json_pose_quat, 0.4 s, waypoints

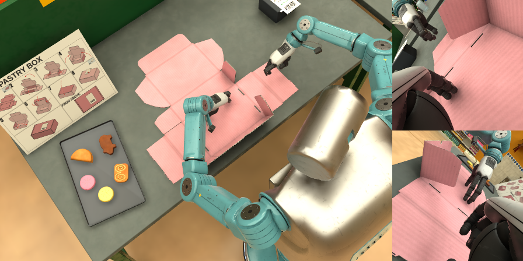R 530 -270 31, 3 18 -98, 11 98 18, 26, tips 16 19 106, 16 75 108, 6 44 74. L 552 0 15, 16 -1 -99, -8 100 -2, 96, tips 16 11 122, 21 -106 124, 4 -106 125. Base. Camera -55 454 1527, 35 -20 -91, -61 -79 -6
{"right": {"position": [0.530, -0.270, 0.031], "rotation": [0.008, 0.055, 0.994, 0.091], "gripper": 0.026, "thumb": [0.016, 0.019, 0.106], "index": [0.016, 0.075, 0.108], "middle": [0.006, 0.044, 0.074]}, "left": {"position": [0.552, 0.000, 0.015], "rotation": [0.079, -0.038, 0.996, -0.006], "gripper": 0.096, "thumb": [0.016, 0.011, 0.122], "index": [0.021, -0.106, 0.124], "middle": [0.004, -0.106, 0.125]}, "base": [0.000, 0.000, 0.000]}

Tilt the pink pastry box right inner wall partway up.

{"right": {"position": [0.522, -0.278, -0.004], "rotation": [0.003, 0.046, 0.995, 0.089]}, "left": {"position": [0.549, 0.002, 0.002], "rotation": [0.070, -0.039, 0.997, -0.002], "gripper": 0.088, "thumb": [0.019, 0.007, 0.123], "middle": [0.006, -0.102, 0.126]}}
